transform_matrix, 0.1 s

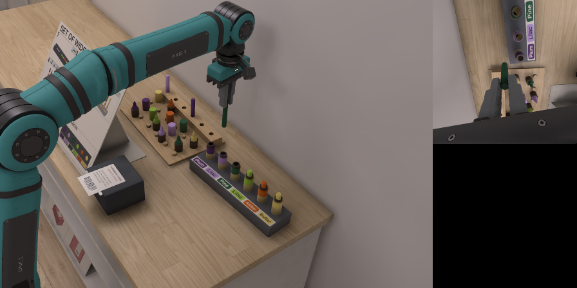R 741 92 223, 0 0 -100, -99 -16 0, 12. Base. Camera 61 -710 971, 48 59 -65, 80 -60 5
matrix: 0.156 -0.988 -0.004 0.741 -0.988 -0.156 0.004 0.092 -0.005 0.003 -1.000 0.223; gripper: 0.012
base: 0.000 0.000 0.000

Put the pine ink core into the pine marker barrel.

matrix: 0.108 -0.994 -0.005 0.721 -0.994 -0.108 0.004 0.028 -0.005 0.004 -1.000 0.222; gripper: 0.009
